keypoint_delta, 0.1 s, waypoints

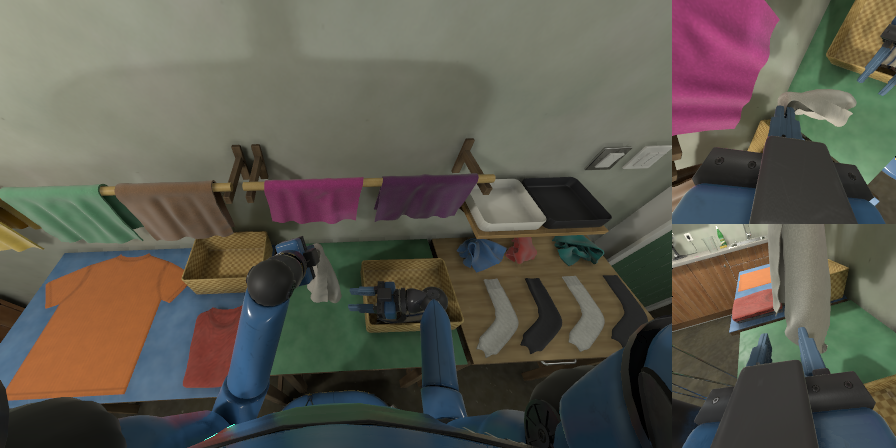R 53 744 302, -96 26 12, 13 0 99, 40. L -68 545 346, 17 69 71, 29 65 -70, 2. Base. Head -3 52. Camera 1704, 0 78 62, 100 0 0

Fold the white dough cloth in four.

R497501498500501505500500496 L500499500499499502502505496 B500500500
